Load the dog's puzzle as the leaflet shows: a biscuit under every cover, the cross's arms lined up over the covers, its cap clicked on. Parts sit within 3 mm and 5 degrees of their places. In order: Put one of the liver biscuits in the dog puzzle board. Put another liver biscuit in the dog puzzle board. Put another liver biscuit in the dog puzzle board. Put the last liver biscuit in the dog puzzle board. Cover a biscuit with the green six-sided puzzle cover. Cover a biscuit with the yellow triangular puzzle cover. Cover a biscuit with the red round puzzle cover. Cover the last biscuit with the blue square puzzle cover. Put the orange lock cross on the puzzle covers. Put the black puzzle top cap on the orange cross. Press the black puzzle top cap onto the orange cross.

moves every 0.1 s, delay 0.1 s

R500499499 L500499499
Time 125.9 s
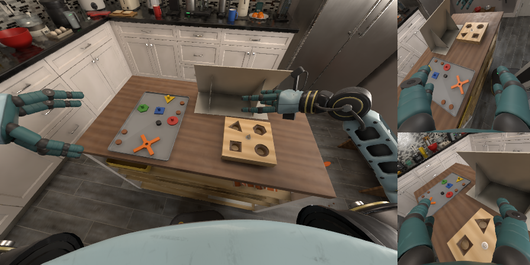C555 R550583341434547558574529561112t519434631i519566631m481566631r481434631e620587247 L430563297567563539526528408112t519566631i519434631m481434631r481566631e379580222 E495555

B500499496
B499495484
R501500499 L501500499 B498490468
B496486453
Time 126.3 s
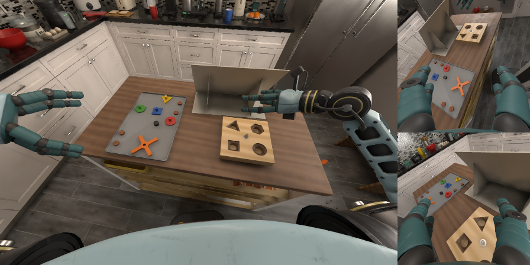C555 R550583341434548558574529561112t519434631i519566631m481566631r481434631e620587248 L431563297567563539527528408112t519566631i519434631m481434631r481566631e379580221 E495555

B495483441
B495480433
L501499498 B495479429
B494479428
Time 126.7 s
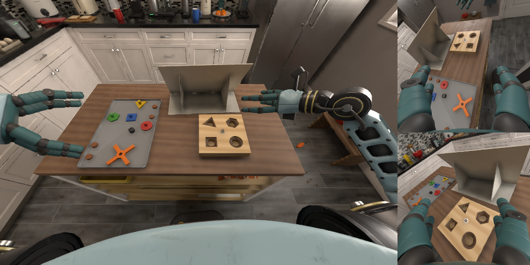C555 R550583340434547558574529561112t519434631i519566631m481566631r481434631e618587250 L430563297567563539527528408112t519566631i519434631m481434631r481566631e377580219 E495555

B494480431
B495482439
B496485450
B497489464
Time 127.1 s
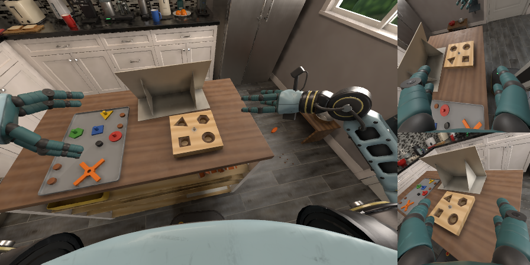C555 R550583340433547558574529561112t519434631i519566631m481566631r481434631e618587249 L430563297567563539526528408112t519566631i519434631m481434631r481566631e377580220 E495555

B499494480
hold
hold
hold
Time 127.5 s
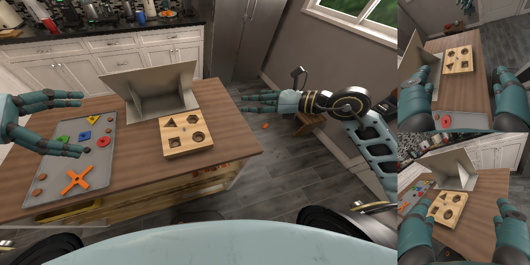C555 R550583341434547558574529561112t519434631i519566631m481566631r481434631e619587247 L430563297567563539527528408112t519566631i519434631m481434631r481566631e378580222 E495555

hold
hold
hold
hold
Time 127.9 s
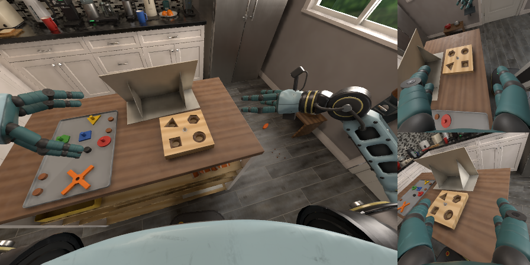C555 R550583341434547558574529561112t519434631i519566631m481566631r481434631e620587247 L430563297567563539527528408112t519566631i519434631m481434631r481566631e379580222 E495555

hold
hold
hold
hold
E508499
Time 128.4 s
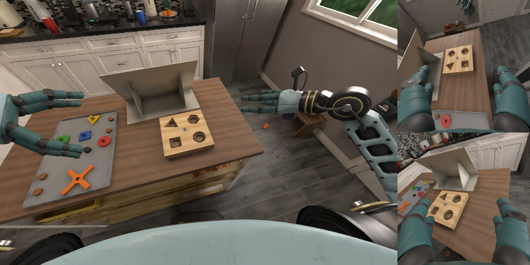C555 R550583341434547558574529561112t519434631i519566631m481566631r481434631e620587247 L430563297567563539527528408112t519566631i519434631m481434631r481566631e379580222 E495555

E532497
E565494
E597491
E616489
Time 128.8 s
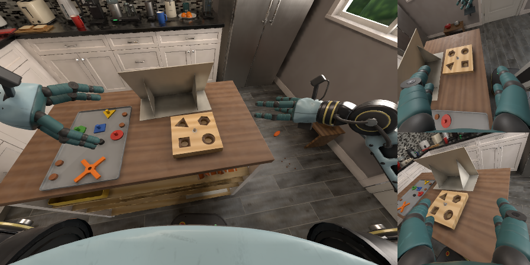C555 R566583332443547567582529549112t519434631i519566631m481566631r481434631e621587228 L441563307572563528512528405112t519566631i519434631m481434631r481566631e379581241 E504554

E618489
E600491
E567494
hold
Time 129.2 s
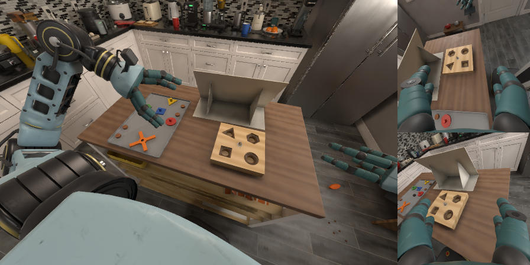C552 R604584291480547586596529506112t519434631i519566631m481566631r481434631e606588174 L482564325577563492468528410112t519566631i519434631m481434631r481566631e396581295 E530551

hold
hold
hold
hold
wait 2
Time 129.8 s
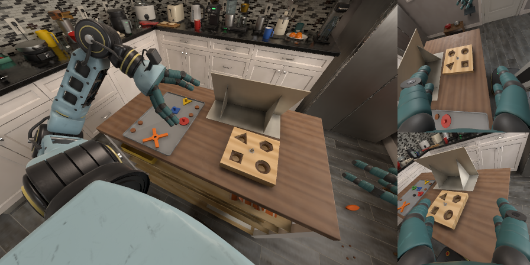C552 R608584282487547587596529499112t519434631i519566631m481566631r481434631e601588166 L489564327576563486460528413112t519566631i519434631m481434631r481566631e401582303 E535551

L500499499499500500500
L501498498497498499500
L503497497492495497500
L505495496487492495500
L508493495481490494500
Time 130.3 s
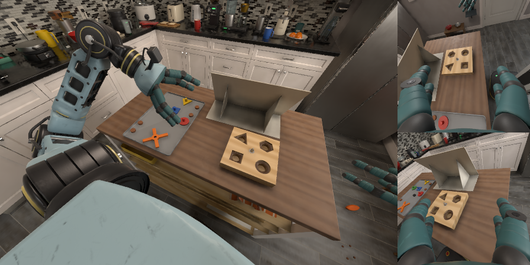C552 R608584282487547587596529499112t519434631i519566631m481566631r481434631e601588165 L490563326578561485464524410112t519566631i519434631m481434631r481566631e401582303 E535551

L510490494475487493500e498503494
L511488494468485492500e497504492
L511485494462483490500e497506489
L511481496455482489500e497508488
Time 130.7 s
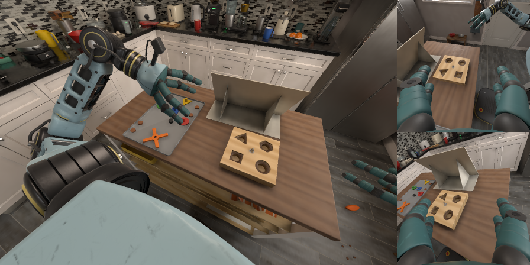C552 R608584282487547587596529499112t519434631i519566631m481566631r481434631e601588165 L494560325585548481480495402112t519566631i519434631m481434631r481566631e401583301 E535551

L510478498449481488500e498509487
L509475502442481488500e497509486
L506474506435482487500e497510484
L503472511429483486500e496510481
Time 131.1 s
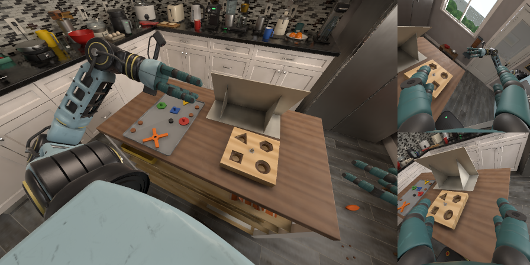C552 R608584282487547587596529499112t519434631i519566631m481566631r481434631e601588166 L498551325595522479497438422112t519566631i519434631m481434631r481566631e400586297 E535551

L499471516424486485500
L494472522419489483500
L488475529415492480500
L483480536412495477500
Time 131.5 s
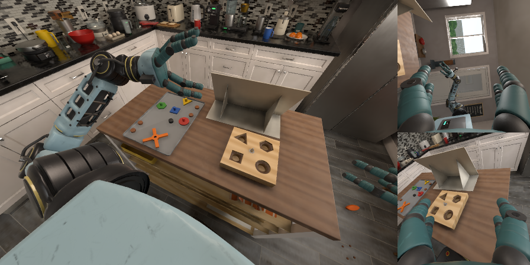C552 R608584282487547587596529499112t519434631i519566631m481566631r481434631e601588166 L498541331599488491489401503112t519566631i519434631m481434631r481566631e399588291 E535551

L477485542411498473500e496506474
L471492547410500469500e497506474
L465500550411502464500e497505473
L458508554413502458500e497503474
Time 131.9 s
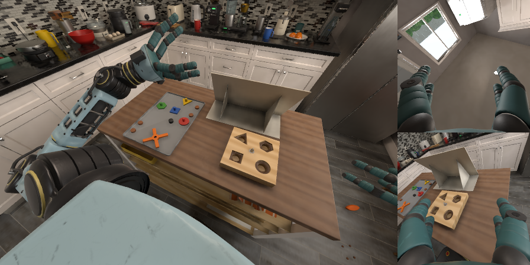C552 R608584282487547587596529499112t519434631i519566631m481566631r481434631e601588166 L490535347590462523463464586112t519566631i519434631m481434631r481566631e397590283 E535551

L450516559417499451500e498503476
L439524564422494443500
L427534565428487436500e504510483
L418546560435481431500e507513487
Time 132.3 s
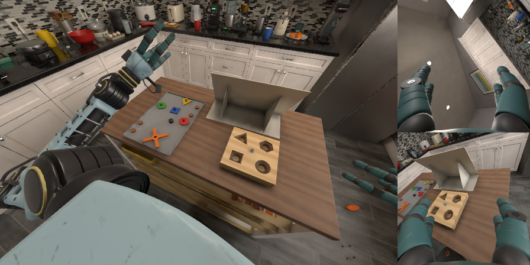C552 R608584282487547587596529499112t519434631i519566631m481566631r481434631e601588166 L471541369563459566476571567112t519566631i519434631m481434631r481566631e396591275 E535551

L414556549443476428500e509514490
L416565535451472427500e509514492
L421571519459469429500e510514494
L430574504466466433500e510514495
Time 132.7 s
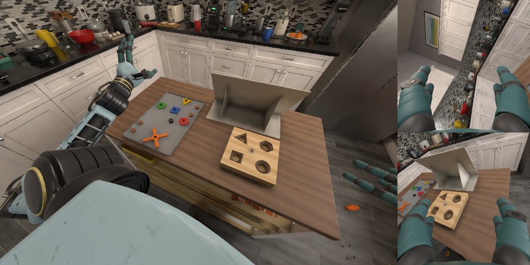C552 R608584282487547587596529499112t519434631i519566631m481566631r481434631e601588166 L441561387512485598544589508112t519566631i519434631m481434631r481566631e399595270 E535551

L439574492472464439500e510513496
L449570482477463446500e509511498
L459565476481463453500e508509499
L467557472485465460500e507508500
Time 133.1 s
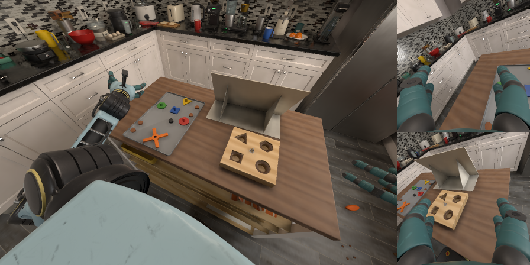C552 R608584282487547587596529499112t519434631i519566631m481566631r481434631e601588166 L419587384473524593590540515112t519566631i519434631m481434631r481566631e402600268 E535551

L475549471487468466500e506507500
L481540472490472473500e505506500
L487532475492476479500e504504501
L491523480494481485500e503503502
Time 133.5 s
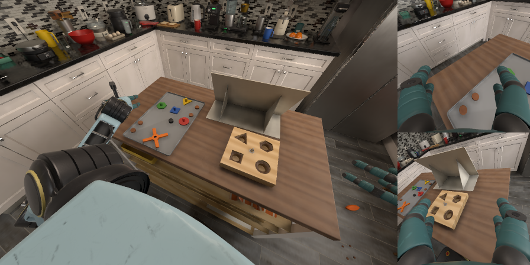C552 R608584282487547587596529499112t519434631i519566631m481566631r481434631e601588166 L410605374457550575589507546112t519566631i519434631m481434631r481566631e404602267 E535551

L495515486495487490500e502502503
L497508492497493495500
hold
hold
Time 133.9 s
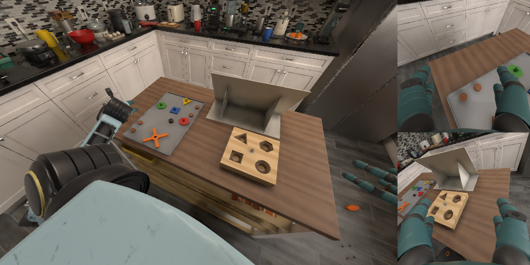C552 R608584282487547587596529499112t519434631i519566631m481566631r481434631e601588166 L408611369453559566581500558112t519566631i519434631m481434631r481566631e405603267 E535551

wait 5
L499499499
hold
hold
hold
Le507508500
Le522521500
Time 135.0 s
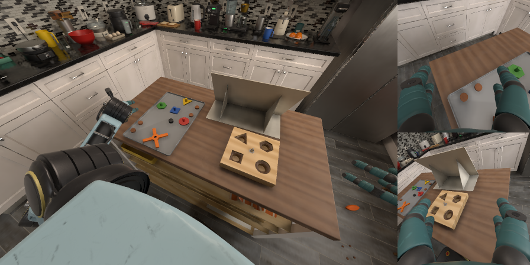C552 R608584282487547587596529499112t519434631i519566631m481566631r481434631e601588166 L408611369453559565581500559112t519566631i519434631m481434631r481566631e405603267 E535551

Le537532501
Le547535503
Le552534505
Le548527506
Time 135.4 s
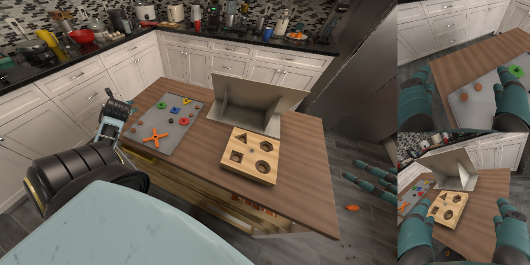C552 R608584282487547587596529498112t519434631i519566631m481566631r481434631e601588166 L408610369453559565581500558112t519566631i519434631m481434631r481566631e416612267 E535551

hold
L500500499
hold
hold
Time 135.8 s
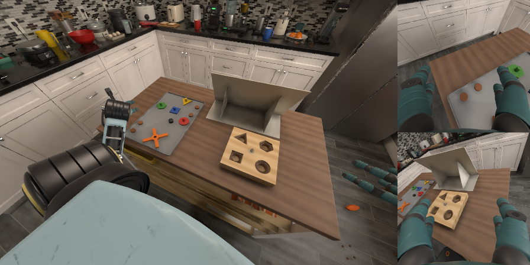C552 R608584282487547587596529499112t519434631i519566631m481566631r481434631e601588166 L408610369453559565581500559112t519566631i519434631m481434631r481566631e427619269 E535551

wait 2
L500512499500501500500t500488500i500512500m500512500r500488500
L500526499500502500500
L500540499500503500500t500489500i500511500m500511500r500489500
L500546499500504500500t500489499i500510499m500510499r500490499
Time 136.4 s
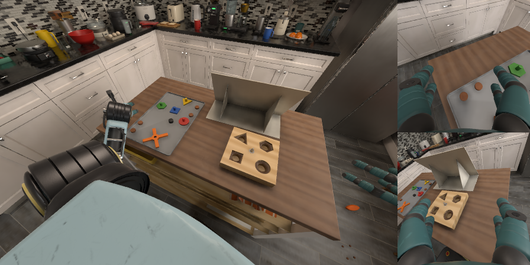C552 R608584282487547587596529499112t519434631i519566631m481566631r481434631e601588166 L408614369453559566582500558099t519557632i519442632m481442632r481558632e429619266 E535551

L500542499t500489500i500511500m500511500r500489500e507500480
L500532499t500489500i500511500m500511500r500489500e504500486
L500518499t500488500i500512500m500512500r500488500
Lt500488500i500511500m500511500r500489500
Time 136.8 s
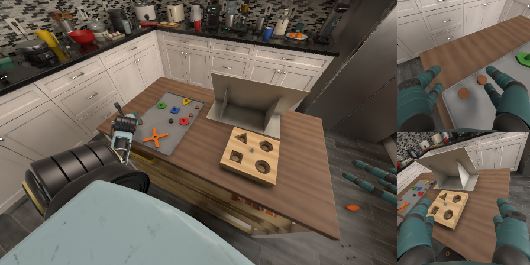C552 R608584282487547587596529499112t519434631i519566631m481566631r481434631e601588166 L408629369455559567583501555075t519545631i519453631m481453631r481546631e431620260 E535551

Lt500488500i500511500m500511500r500489500
Lt500489500i500512500m500512500r500488500
Lt500495500i500511500m500511500r500489500
Lt500496500i500505500m500505500r500495500
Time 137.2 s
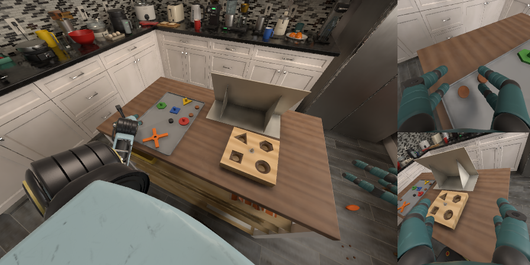C552 R608584282487547587596529499112t519434631i519566631m481566631r481434631e601588166 L408631369455559567584500555049t519531631i519466631m481466631r481534631e432620259 E535551

hold
L499501499t500494498i500507498m500507498r500493498
L499510499t500497499i500506499m500506499r500494499
L499519499501501500500t500493498i500512497m500512497r500488497
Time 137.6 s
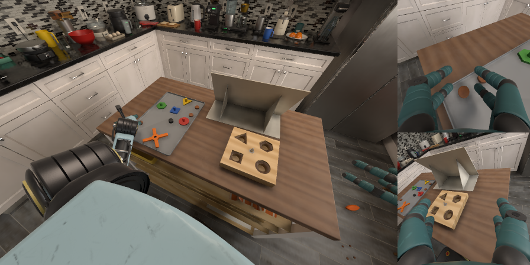C552 R608584282487547587596529499112t519434631i519566631m481566631r481434631e601588166 L408631369455559567584500555035t519525630i519474631m481474631r481526631e432620259 E535551

L500523500t500502501i500499501m500499501r500501501
L500521500
L500514499
hold
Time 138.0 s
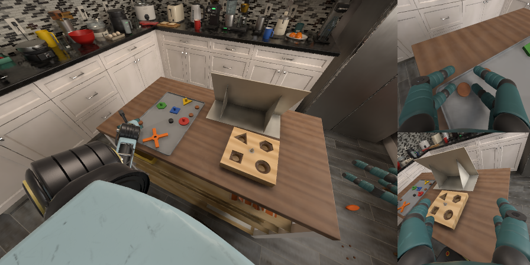C552 R608584282487547587596529499112t519434631i519566631m481566631r481434631e601588166 L408638369456558568584500554033t519525631i519476631m481476631r481524631e434620257 E535551

hold
Li500499500m500499500r500501500
hold
Lt500495500i500506500m500506500r500494500
Li500506500m500506500r500494500
Lt500495500
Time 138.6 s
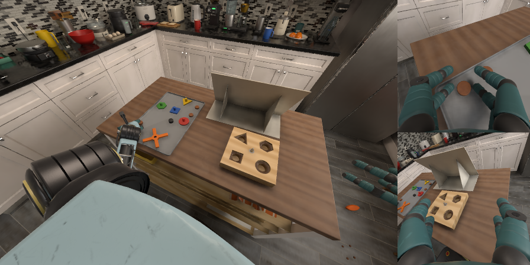C552 R608584282487547587596529499112t519434631i519566631m481566631r481434631e601588166 L408639369456558568584500554034t519525631i519475631m481475631r481525631e434620256 E535551

Lt500498500i500503499m500503499r500497499
Lt500494498i500509497m500509497r500491497
Lt500490496i500516494m500516494r500484494
L499498500t500489496i500517493m500519493r500481493
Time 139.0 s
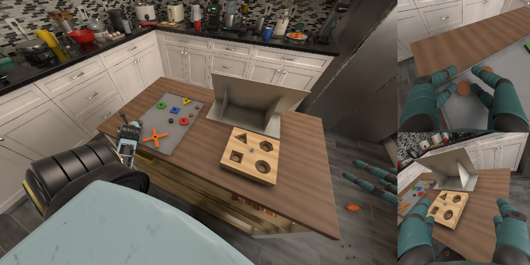C552 R608584282487547587596529499112t519434631i519566631m481566631r481434631e601588166 L408639369456558568584500554022t519520631i519481631m481480631r481520631e434620256 E535551

L500488500t500493498i500511496m500517494r500483494e494498503
L503477500500501500500t500507503i500489504m500500501r500500501e492498505
L516470501500505500500e492498506
L532471503500509499500i500487505e496500506
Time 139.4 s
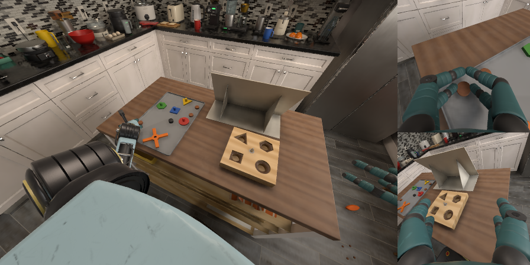C552 R608584282487547587596529499112t519434631i519566631m481566631r481434631e601588166 L409636369456558568584500554001t519511628i519494626m481481631r481519631e433620257 E535551

L548479505500513500500t500503501e499500505
L558486506500516500500e501501505
L563491506500518500500m500502499r500498499e501501506
L564492506500519499500r500497499
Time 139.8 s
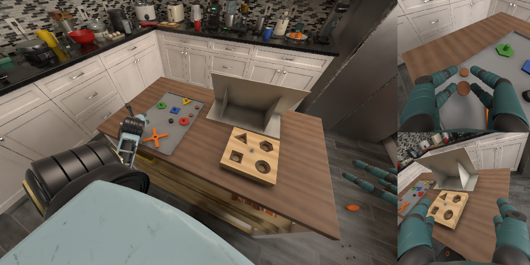C552 R608584282487547587596529499112t519434631i519566631m481566631r481434631e601588166 L423628371466558574591500542021t519519631i519482631m481480632r481520632e432620259 E535551

L564493506500519499500m500503499
L563493506500519499500e503503515
L564493506500519499500r500497499e502502518
L564493505500519499500m500503499
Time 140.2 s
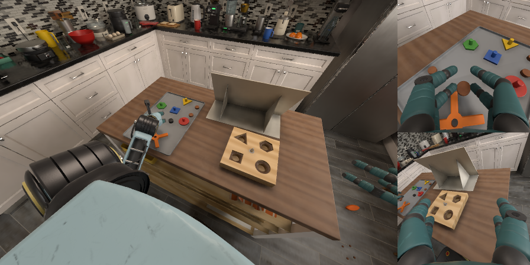C552 R608584282487547587596529499112t519434631i519566631m481566631r481434631e601588166 L446625374482558579598500522021t519519631i519481631m481480631r481520632e434621262 E535551

L565493503500520499500m500504499
L564493501500520500500r500497499
L564494499500520500500r500496499e507502521
L564495497500520499500m500504499e508501522
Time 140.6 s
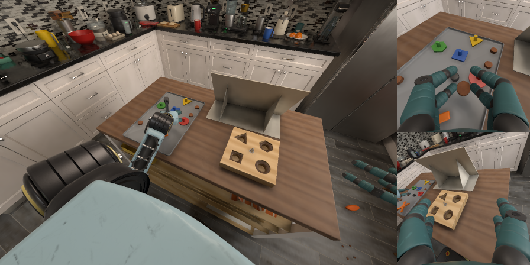C552 R608584282487547587596529498112t519434631i519566631m481566631r481434631e601588166 L469622375501559581600500499021t519519631i519481631m481480631r481520631e436622269 E535551

L564495494500520499500e509501521
L564495492500520499500e512501520
L564496490500520499500m500505499e514501520
L564497488500520499500r500495498e516500519
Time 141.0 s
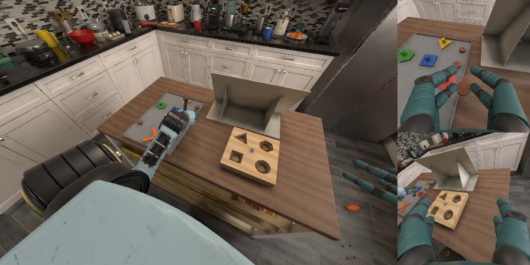C552 R608584282487547587596529498112t519434631i519566631m481566631r481434631e600588166 L492621374519559579597500476021t519519631i519481631m481480631r481520631e439622276 E535551

L563497485500520499500e517500517
L562497482500520499500e518499516
L561498480500520500500e519499515
L561499478499520500500r500495499e520498515
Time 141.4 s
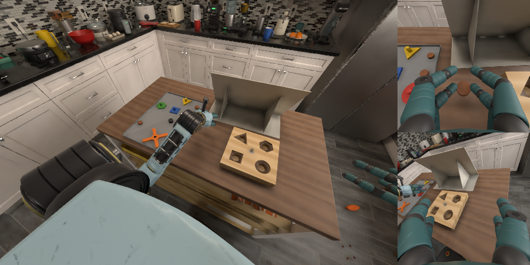C552 R608584282487547587596529498112t519434631i519566631m481566631r481434631e600588166 L515620369537559572589500455021t519519631i519481631m481480631r481519631e445623283 E535551

L560500476499520499500e521498514
L559500474499520499500m500506498e522498512
L558500472500519499500e523498511
L558500471500519499500e524496511
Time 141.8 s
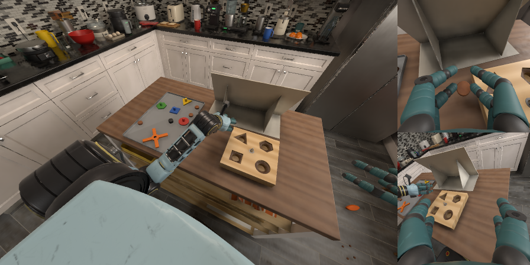C552 R608584282487547587596529498112t519434631i519566631m481566631r481434631e600588165 L537620361552559561576500435021t519519631i519481631m481480631r481519631e453622287 E535551

L558500470500519499500r500494499
L558500470500520499500
L558500470500520499500
L557501471500519499500
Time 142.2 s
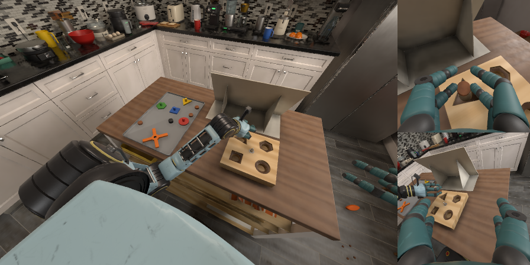C552 R608584282487547587596529498112t519434631i519566631m481566631r481434631e600588165 L558620351564559549560500420022t519519631i519481631m481481631r481520631e462621291 E535551

L553503472499518500500r500493498
L547506475499516500500
L533511482500511499500
L519514490500507499500m500506498e506497503
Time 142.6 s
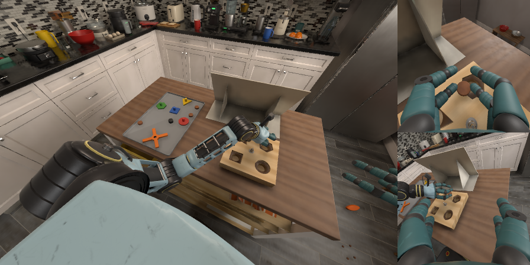C552 R608584282487547587596529498112t519434631i519566631m481566631r481434631e600588165 L577621341573560533542500409022t519519631i519481631m481481631r481520632e472617294 E535551

L507512495
hold
Lr500493497
hold
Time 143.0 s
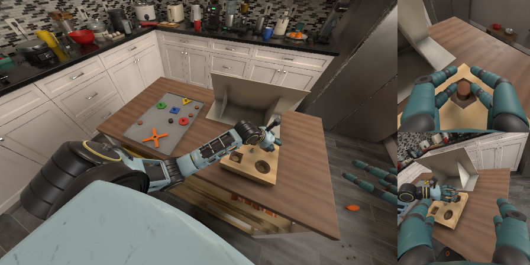C552 R608584282487547587596529499112t519434631i519566631m481566631r481434631e600588165 L582625339575559529536500407022t519519631i519481631m481481631r481520632e474617294 E535551

Lr500493497
Lm500507498
L499500500r500493498
L498505500
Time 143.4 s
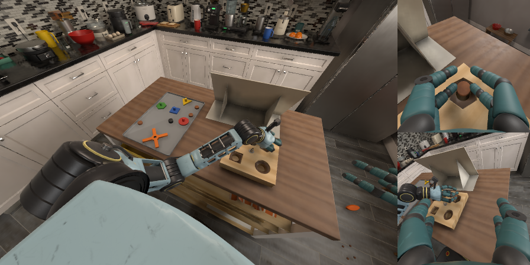C552 R608584282487547587596529499112t519434631i519566631m481566631r481434631e600588165 L582625339575559529536500407022t519519631i519481631m481481631r481519631e474617294 E535551

L498511500
L498514500
L499513500
L499508499m500508498
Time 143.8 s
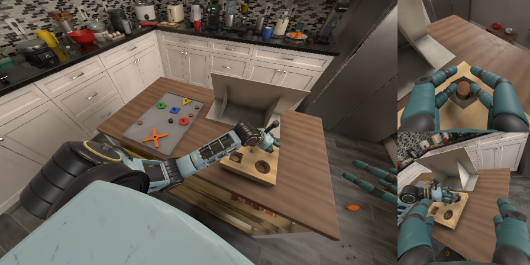C552 R608584282487547587596529499112t519434631i519566631m481566631r481434631e600588165 L582628339575559529536500407022t519519631i519481631m481481631r481519631e473617294 E535551

Lr500492498
hold
L498499500
Lr500492498
hold
